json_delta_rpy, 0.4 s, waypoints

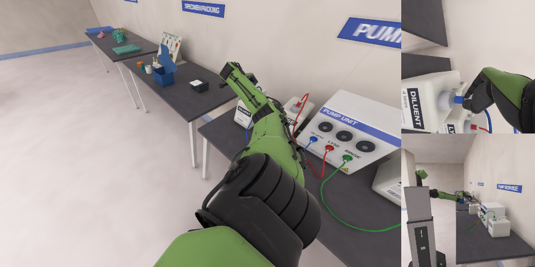R 311 -765 242, -64 -29 -71, 28 -95 14, 0, tips 14 36 124, 16 58 126, 6 44 74, -10 40 67. Base. Head -50 48. Camera 101 -60 640, 43 -51 -74, -77 -64 0

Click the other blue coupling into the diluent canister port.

{"arm": {"position": {"x": 0.0, "y": 0.0, "z": -3.8}, "rotation": {"roll": 0.1, "pitch": 0.0, "yaw": 0.1}, "thumb": {"thumb_x": 0.7, "thumb_y": -0.1, "thumb_z": 0.8}, "index": {"index_x": -0.1, "index_y": -0.6, "index_z": -0.9}, "middle": {"middle_x": 0.0, "middle_y": 0.0, "middle_z": 0.1}, "ring": {"ring_x": 0.0, "ring_y": 0.2, "ring_z": 0.4}}}
